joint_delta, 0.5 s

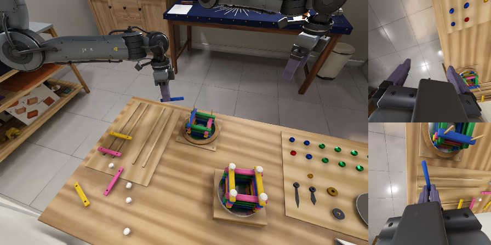R joints 8 23 -71 105 0 -88 27, 264 -41 94, 22 -12 -97, 68 -69 24, 8. L joints 29 1 1 71 3 -100 -5, 594 270 220, 0 0 -100, 0 -100 0, 94. Torso joints 633. Base. Camera 705 -351 556, -48 44 -76, 70 71 -3

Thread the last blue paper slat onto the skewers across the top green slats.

R753611196560455627417492 L500500500501500499500500 B500500500
